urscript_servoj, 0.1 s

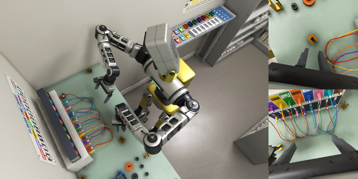R joints 116 58 -108 138 -108 77 -98, 396 -190 222, 50 0 -87, 0 -100 0, 110. L joints 97 11 -111 105 -98 85 -31, 393 46 96, 19 27 -95, 82 -58 0, 30. Torso joints 461. Base. Camera 561 346 1277, -31 -37 -88, -83 56 5
servoj([2.0229, 1.0135, -1.8873, 2.4091, -1.8814, 1.3515, -1.7072]) # right
rq_move(1) # right
servoj([1.6997, 0.1925, -1.9396, 1.8289, -1.7093, 1.4895, -0.5424]) # left
rq_move(185) # left
set_torso([0.461])
set_base([0.000, 0.000, 0.0000])

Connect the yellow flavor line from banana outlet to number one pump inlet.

servoj([1.6936, 0.1864, -1.9361, 1.7936, -1.6739, 1.5298, -0.4238]) # left
rq_move(179) # left
set_base([0.000, 0.000, 0.0001])
